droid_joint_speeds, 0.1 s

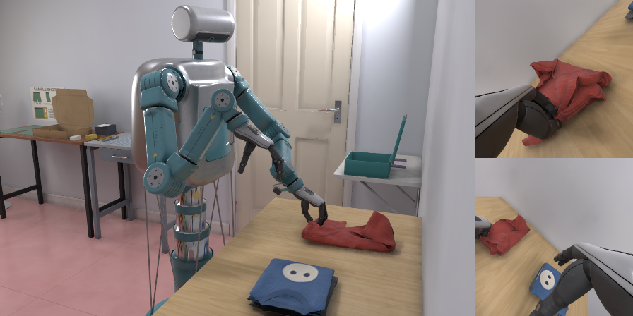R joints 20 26 -2 142 26 -114 24, 395 -262 270, 0 0 -100, 100 0 0, 96, tips 15 -12 123, 21 106 124, 4 106 125. L joints 47 11 -84 78 1 -71 88, 490 18 16, 9 0 -100, -99 -9 -9, 0, tips 14 -44 122, 21 -56 125, 4 -55 123. Torso joints 360. Base. Camera 799 -1299 580, -40 88 -24, 91 42 0

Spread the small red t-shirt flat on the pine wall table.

[0.00, 0.00, 0.00, -0.01, 0.00, 0.01, 0.00, 0.00, 0.000, 0.000, 0.000, 0.000, 0.000, 0.000, 0.000, 0.000, 0.000, 0.05, 0.09, 0.05, 0.31, -0.03, -0.23, -0.05, 1.00, 0.000, 0.000, 0.000, 0.000, 0.000, 0.000, 0.000, 0.000, 0.000, 0.000, 0.000, 0.000, 0.00]
